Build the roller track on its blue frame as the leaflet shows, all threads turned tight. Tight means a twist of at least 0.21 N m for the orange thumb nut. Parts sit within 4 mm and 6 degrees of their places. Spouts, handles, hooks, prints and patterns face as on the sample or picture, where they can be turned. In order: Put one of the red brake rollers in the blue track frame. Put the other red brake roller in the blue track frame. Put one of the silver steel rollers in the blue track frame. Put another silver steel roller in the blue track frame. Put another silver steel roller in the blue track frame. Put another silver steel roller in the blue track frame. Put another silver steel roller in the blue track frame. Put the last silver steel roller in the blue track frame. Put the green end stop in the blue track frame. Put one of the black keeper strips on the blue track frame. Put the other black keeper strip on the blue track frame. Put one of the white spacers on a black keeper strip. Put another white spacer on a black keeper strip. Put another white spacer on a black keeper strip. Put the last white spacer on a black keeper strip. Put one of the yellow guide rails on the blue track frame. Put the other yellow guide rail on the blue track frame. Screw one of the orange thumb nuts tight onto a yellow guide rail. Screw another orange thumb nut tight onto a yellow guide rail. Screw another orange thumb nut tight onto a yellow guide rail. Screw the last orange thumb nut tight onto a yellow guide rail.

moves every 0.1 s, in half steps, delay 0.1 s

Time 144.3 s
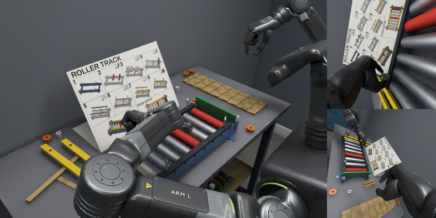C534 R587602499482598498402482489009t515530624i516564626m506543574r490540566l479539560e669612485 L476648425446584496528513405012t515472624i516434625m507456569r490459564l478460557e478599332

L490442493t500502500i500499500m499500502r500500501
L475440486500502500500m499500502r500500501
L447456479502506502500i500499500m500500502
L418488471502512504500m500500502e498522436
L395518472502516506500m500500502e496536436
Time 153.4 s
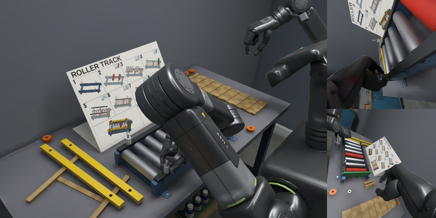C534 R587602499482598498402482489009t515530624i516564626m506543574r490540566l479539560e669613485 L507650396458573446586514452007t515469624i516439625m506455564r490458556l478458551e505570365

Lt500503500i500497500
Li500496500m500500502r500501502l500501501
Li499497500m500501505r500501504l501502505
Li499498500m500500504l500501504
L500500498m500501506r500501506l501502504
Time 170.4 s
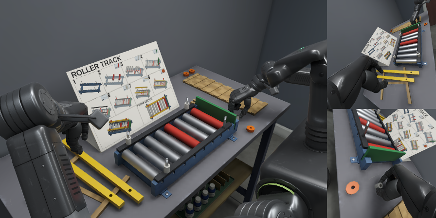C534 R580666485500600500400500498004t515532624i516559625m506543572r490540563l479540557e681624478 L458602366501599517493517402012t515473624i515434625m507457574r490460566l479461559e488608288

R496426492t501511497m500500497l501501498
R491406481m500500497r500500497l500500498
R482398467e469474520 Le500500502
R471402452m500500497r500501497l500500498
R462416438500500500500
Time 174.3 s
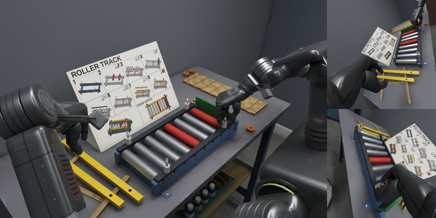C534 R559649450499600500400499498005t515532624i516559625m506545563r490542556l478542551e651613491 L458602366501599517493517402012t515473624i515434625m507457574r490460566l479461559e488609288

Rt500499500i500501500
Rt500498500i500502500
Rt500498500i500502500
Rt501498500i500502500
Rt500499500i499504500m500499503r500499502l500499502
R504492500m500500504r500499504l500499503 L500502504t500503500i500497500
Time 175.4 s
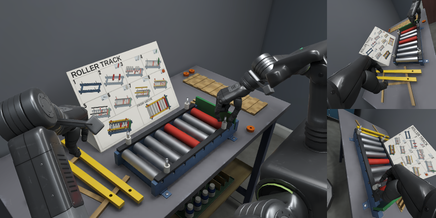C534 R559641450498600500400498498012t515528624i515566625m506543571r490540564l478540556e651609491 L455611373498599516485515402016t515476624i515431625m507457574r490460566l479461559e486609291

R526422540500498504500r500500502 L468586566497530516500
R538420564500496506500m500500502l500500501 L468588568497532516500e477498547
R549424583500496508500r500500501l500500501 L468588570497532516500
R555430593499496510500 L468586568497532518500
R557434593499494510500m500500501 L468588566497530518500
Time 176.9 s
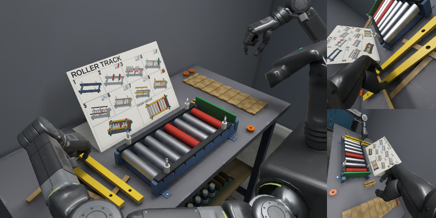C534 R587602499483598498402483489013t515527625i515566625m507543574r490540566l479539559e670612484 L438657404481597514439500421016t515476624i515431625m507457574r490460566l479461559e475615319

hold
hold
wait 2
R498498496 L500498498
L498498498
hold
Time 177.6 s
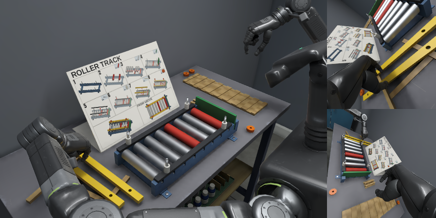C534 R587602499483598498402483489013t515527625i515566625m507543574r490540566l479539559e670612484 L438657404481597514439500420016t515476624i515431625m507457574r490460566l479461559e475615319

L500498498
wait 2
L500506496
L500516496
L500530496
L500536498
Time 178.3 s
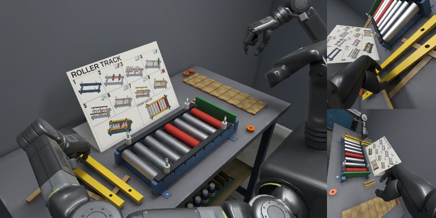C534 R587602499483598498402483489013t515527625i515566625m507543574r490540566l479539559e670612484 L437659404481597514439500420016t515476624i515431625m507457574r490460566l479461559e475616319

L500532498
L502522498t500497500i500503500
L502510498t500495500i500505500
L502506498i500505500
Lt500496500i500506500
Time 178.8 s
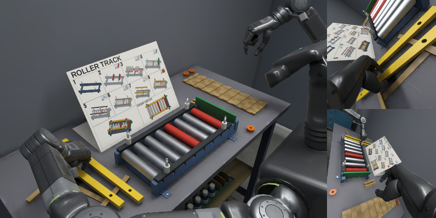C534 R587602499483599498402483489013t515527625i515566625m507543574r490540566l479539559e669612484 L437666404481597514439500420013t515473624i515433626m507457574r490460566l479461559e475619318

Lt500496500i501506500
L500500498t500499500i500503499
Lt500493498i501508497m500500498r500499499l500499499
L500500498t501486496i502514495m500500497r500500497l500500497
Lt502484495i503516495m500500497l501500497
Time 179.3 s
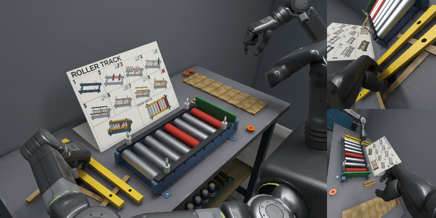C534 R587602499483598498402483489013t515527625i515566625m507543574r490540566l479539559e670612484 L437666404481597515439500421009t515471624i515437625m507457574r490460565l479461559e475619318

Lt502484495i503516495m500500497r500500497l501500497
L502494498m500500497r500500497l501499498
L502488498m500500497l500500498
L502468500500496500500m500500497r499500497l500500498
L504438502500488500500
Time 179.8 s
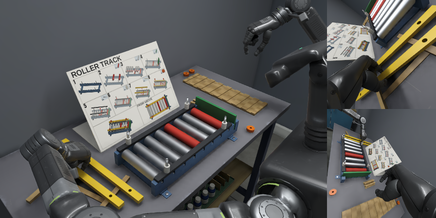C534 R587602499483599498402483489013t515527625i515566625m507543574r490540566l479539559e669612484 L437666403481597514439500420007t516470624i516438625m507457569r491460561l479460555e475619318

L512414507500478500500m500500497r500499497l500499498e507462490
L521400513500468500500e509452488
L533402524500460500500m500500497r500499498e511450489
L544414535500458500500m500499498r499499499l500499499
L552430541500458500500
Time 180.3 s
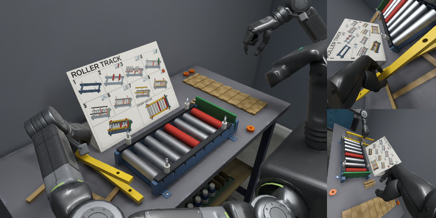C534 R587602499483598498402483489013t515527625i515566625m507543574r490540566l479539559e670612484 L440647406478597510456500410007t516470624i516438625m507456565r490459557l479460552e476610316

L557442545502458500500
L561454548502458500500m500499499r500498499l500499499
L563462550502458500500e511450525
L563470552500458500500
L565476552500458500500
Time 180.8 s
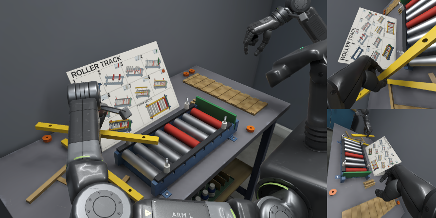C534 R587602499483599498402483489013t515527625i515566625m507543574r490540566l479539559e670612484 L454635417476597503490500401008t516470624i516438625m507455563r490457556l478458551e479600318

L567484552500458500500
L565486552500456500500
L565490552500456500500e524446570
L567490554502458500500e530444576
L569494554502458500500e535448584
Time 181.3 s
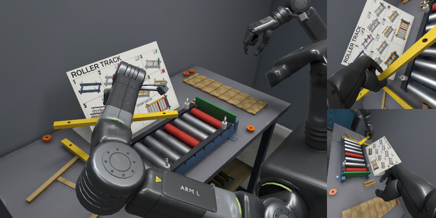C534 R587602499483599498402483489013t515527625i515566625m507543574r490540566l479539559e670612484 L469631430476597494525500403008t516470624i516438625m507455563r490457556l478458551e483588331

R500496496 L571492556502458500500e541452591
L573496558500458500500
L576496563500458500500
L576500563500458500500
L577506561502462500500e562482604
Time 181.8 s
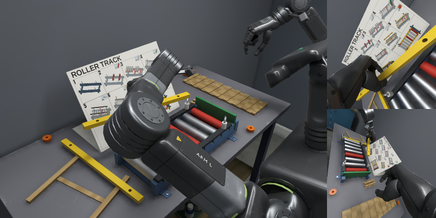C534 R587602499483599498402483489013t515527625i515566625m507543574r490540566l479539559e669612484 L486630444480597486556500417008t516470624i516438625m507455563r490457556l478458551e493577352

L563510548502472500500e555488583
L542514531500484500500
L521512513
hold
hold
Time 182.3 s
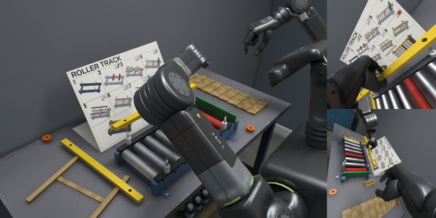C534 R587602499483598498402483489013t515527625i515566625m507543574r490540566l479539559e669612484 L500633455483597482572500431008t516469624i516438625m507455563r490457556l478458551e503575370

hold
hold
L502502496
L502508494
L505516490502498498500
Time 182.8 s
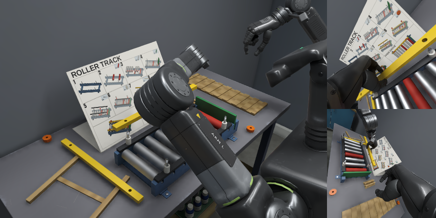C534 R587602499483598498402483489013t515527625i515566625m507543574r490540566l479539559e669612484 L500633455483597482572500430008t516469624i516438625m507455563r490457556l478458551e503575370

L505520488
L505520488
L502518492500498500500
L502514496
L502510496
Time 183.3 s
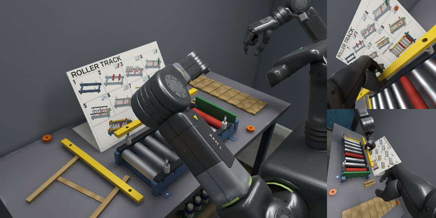C534 R587602499483598498402483489013t515527625i515566625m507543574r490540566l479539559e669612484 L501638453484597483573500431008t516469624i516438625m507455563r490457556l478458551e502576369

hold
hold
hold
L500498498t503484495
hold
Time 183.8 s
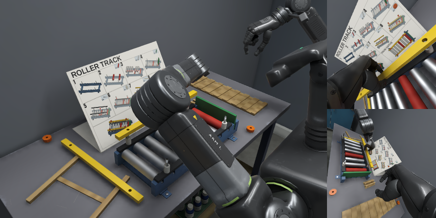C534 R587602499483598498402483489013t515527625i515566625m507543574r490540566l479539559e669612484 L501640453484597482573500432008t516469624i516438625m507455563r490457556l478458551e502577370

L498498498
hold
hold
hold
L500504496
L500512496
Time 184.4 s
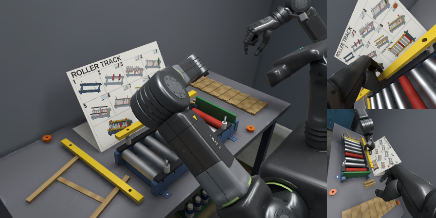C534 R587602499483598498402483489013t515527625i515566625m507543574r490540566l479539559e669612484 L501641453484597483573500432008t516470624i516438625m507455563r490457556l478458551e502577370

L500520498500502500500
L500522498
L500520498
L500512496t501488497i501512496e504500506
Lt500496499i500504499
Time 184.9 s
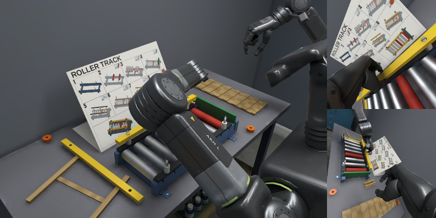C534 R587602499483598498402483489013t515527625i515566625m507543574r490540566l479539559e669612484 L501646453484597482572500431008t516470624i516438625m507455563r490457556l478458551e501579371

Lt500501500i500499500
Lt500501500i500499500
L500498498t500502500i500498500
Lt500502500i500498500
Lt501504500i501496500
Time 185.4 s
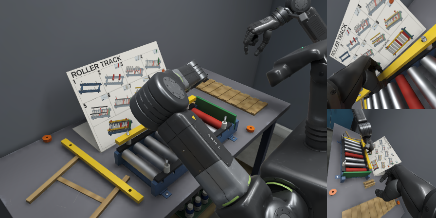C534 R587602499483598498402483489013t515527625i515566625m507543574r490540566l479539559e670612484 L501646453484597483572500431012t516472624i516436626m507455563r490457556l478458551e501578371

Li500496500m500500501r500500501l500500501
Lt500501500m500501505r500503503l500502504
Lt499500500m500502507r500502506l500501503
L500496496m499502508r500500504l500501504
Lt499500500i499500500m499500506r500500503
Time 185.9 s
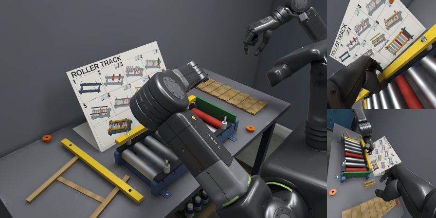C534 R587602499483598498402483489013t515527625i515566625m507543574r490540566l479539559e670612484 L501646453484597483572500431016t516475624i516431626m507456568r490459560l478459554e501578371

Lm500500502r500500502l501502504
Lm500500502r500500502
Lm500500502r500500502l501501503
Lr500500502
Lr500500502
L500496496
L500492496r500501501
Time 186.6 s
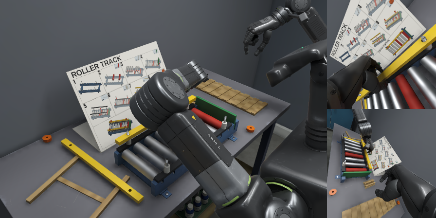C534 R587602499483598498402483489013t515527625i515566625m507543574r490540566l479539559e670612484 L501646453484597483572500431016t515475624i515431626m506457574r490459565l479461559e501578371

L500484498
L494470492500506500500t500501500
L483452481500516498500
L466446466500528496500
L451456455500536492500
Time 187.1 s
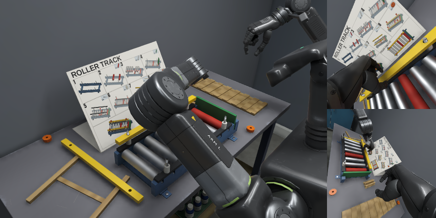C534 R587602499483598498402483489013t515527625i515566625m507543574r490540566l479539559e670612484 L500641452483597483569499428017t515476624i515431626m506457574r490460566l479461559e500577367

L443472447500542492500e447518407
L441482446500542492500
L443486447500542492500
L445488449500542492500
L447494449500542492500
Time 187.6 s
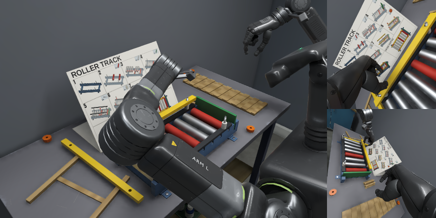C534 R587602499483598498402483489013t515527625i515566625m507543574r490540566l479539559e669612484 L487634441485598489543496410017t515476624i515431626m506457574r490460566l479461559e488581346

L447496451500542492500
L447498453500542492500e475544442
L447500453500544492500e479544453
L449502453500544492500e482542461
L449506451500542492500
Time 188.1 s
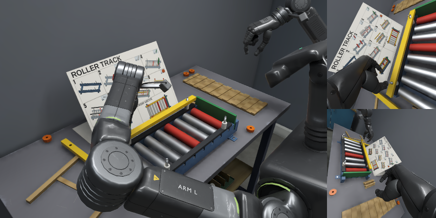C534 R587602499483598498402483489013t515527625i515566625m507543574r490540566l479539559e669612484 L474633430488599494508495400017t515476624i515431626m506457574r490460566l479461559e480592331

L449510453500542492500
L449514453500542492500
L451520453500544494500
L451528453502542494500
L452540457500542492500
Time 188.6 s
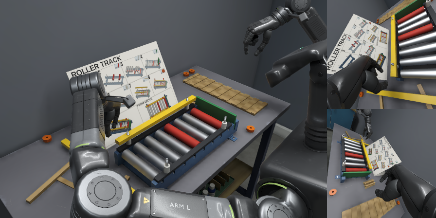C534 R587602499483598498402483489013t515527625i515566625m507543574r490540566l479539559e670612484 L462636419493600498473496404017t515476624i515431626m506457574r490460566l479461559e477603325

L456552461500542492500e491532516
L466562468500542492500
L475570477500538494500
L485564485500530496500
L492552492500518498500
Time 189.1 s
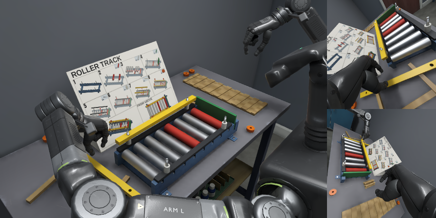C534 R587602499483598498402483489013t515527625i515566625m507543574r490540566l479539559e670612484 L452651411500600500440500420017t515476624i515431626m506457574r490460566l479461559e474614329

L498532496500508500500
hold
hold
hold
hold
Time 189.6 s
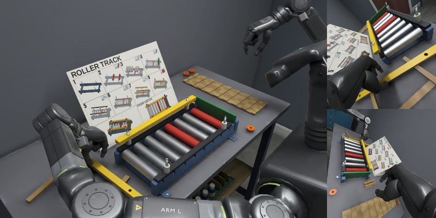C534 R587602499483598498402483489013t515527625i515566625m507543574r490540566l479539559e670612484 L452657410500600500436500423017t515476624i515431626m506457574r490460566l479461559e474616329

L500498498
L500502498
L500510498
L500522498
L500534496
L500536496e500510496
L500528498
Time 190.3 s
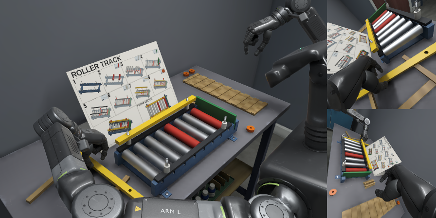C534 R587602499483598498402483489013t515527625i515566625m507543574r490540566l479539559e670612484 L451661410500600500436500423017t515476624i515431626m506457574r490460566l479461559e474618329

L500516498t500495500i500506500
L502508500
L502504498t500495500i501506500
L502502498t500496500i501507500
L500502498t499501500i500505500
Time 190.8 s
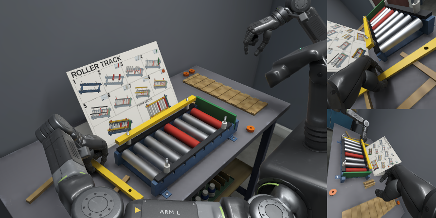C534 R587602499483598498402483489013t515527625i515566625m507543574r490540566l479539559e669612484 L451666410500600500436500423010t515472624i516436626m506457574r490460566l479461559e474619329

Lt500495499i500507498m500500499
Lt501488496i502512495m500500497r500500497l500500498
Lt502482495i503515494l501500497
Lm500500497r500500497
L502496498i502516494m500500497r500500497l501499497
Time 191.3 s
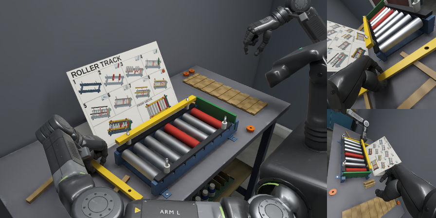C534 R587602499483598498402483489013t515527625i515566625m507543574r490540566l479539559e670612484 L451666410500600500436500423008t515471624i516439625m506457572r490460564l479461558e474619329

L502492498m500500497r500500497
L502480498m500500497r500500497l500500498
L500454498502494500500i503516495m500500497r500500497l500500498
L502428498502486500500
L506402498500476500500m500500497r500499498l500499498e507458484
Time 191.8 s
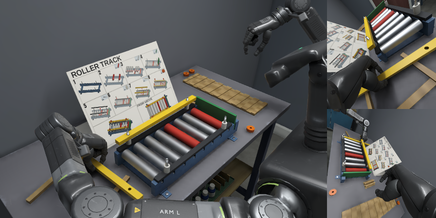C534 R587602499483599498402483489013t515527625i515566625m507543574r490540566l479539559e669612484 L451663410500600500437500423008t515471624i515439625m506456567r490460559l479461554e474618329

L512390499500468500500e509448479
L518384501500462500500
L524390501500460500500i502516494m500499498r500499499l500499499
L532394506500460500500
L540402506500458500500
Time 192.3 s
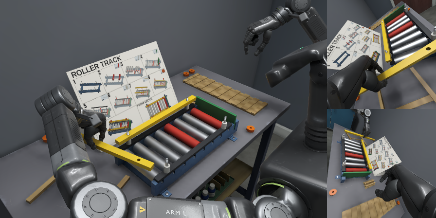C534 R587602499483598498402483489013t515527625i515566625m507543574r490540566l479539559e670612484 L455636410500600500462500407008t515471624i516439626m506456564r490459557l478459552e477605322

L554416507500458500500t502483495r499499499l500499499e517454477
L566426508500458500500e519452477
L576442510500460500500e519456481
L583456513500460500500e519460483
L589476515500460500500
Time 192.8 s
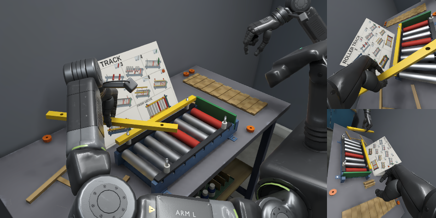C534 R587602499483598498402483489013t515527625i515566625m507543574r490540566l479539559e670612484 L469618413500600500495500400008t515471624i516439626m506455563r490458556l478458551e481595317

L591488515500460500500
L593500516500458498500
L595510514502458498500
L595518514502458498500e523452519
L595522514500460500500
